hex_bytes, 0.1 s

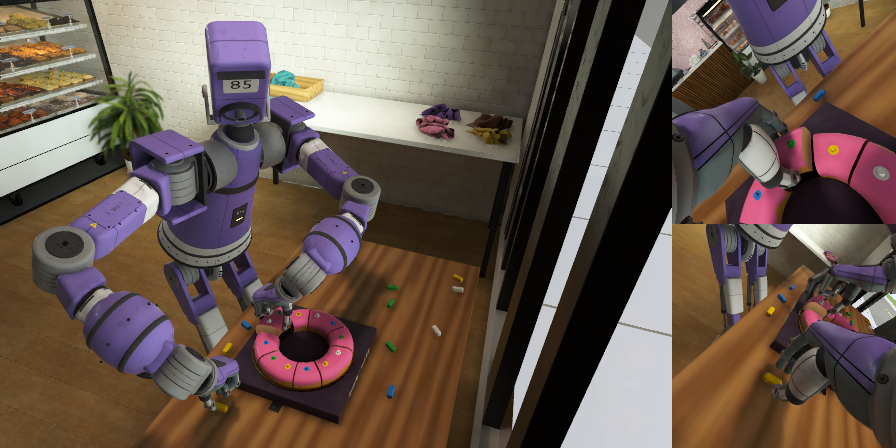R -219 812 640, -1 100 0, 32 0 95, 23, tips 15 28 125, 24 66 125, 6 66 125, -10 40 66. L -123 785 848, 0 100 -1, 82 0 -58, 49, tips 15 -14 124, 24 -78 125, 6 -78 125, -10 -43 55. Base. Camera 855, 2 51 86, 100 -3 0

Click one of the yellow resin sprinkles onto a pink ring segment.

80480C818800800800C248008008008008008008008008008008008008048058157F680980FA50800800800800800800800800800800800800800800800
